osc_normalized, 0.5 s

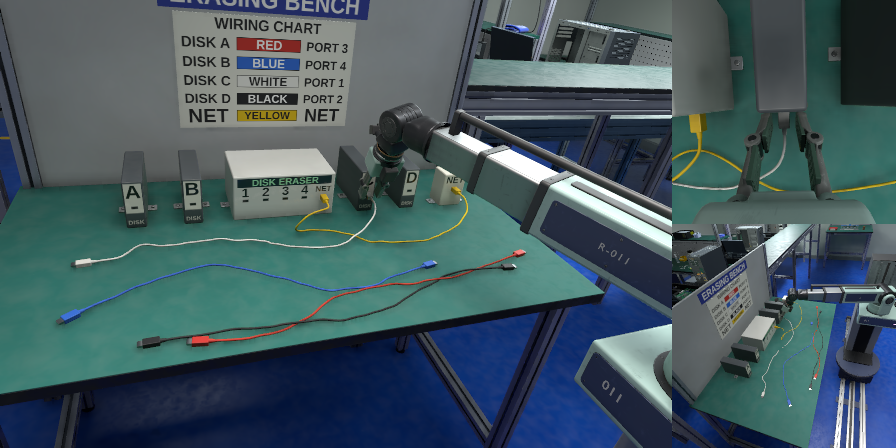R 277 -706 867, 0 -42 -91, -100 1 0, 30. Base. Camera 737 226 1364, -33 -80 -50, -94 32 10

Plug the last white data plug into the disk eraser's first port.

[0.436, 0.157, 0.193, -0.016, -0.008, 0.332, 0.38, 0.000, 0.000, 0.000]
